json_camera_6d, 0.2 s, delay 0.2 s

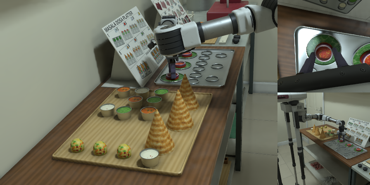R 148 -84 1629, 9 91 41, -6 -41 91, 52. Base. Camera 631, -10 -91 -41
{"arm": {"position": [0.148, -0.084, 1.629], "rotation": [-0.994, 0.110, -0.020, -0.063, -0.405, 0.912], "gripper": 0.052}, "base": [0.000, 0.000, 0.000]}

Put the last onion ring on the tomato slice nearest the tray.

{"arm": {"position": [0.147, -0.084, 1.629], "rotation": [-0.994, 0.110, -0.020, -0.063, -0.405, 0.912], "gripper": 0.066}, "base": [0.000, 0.000, 0.000]}
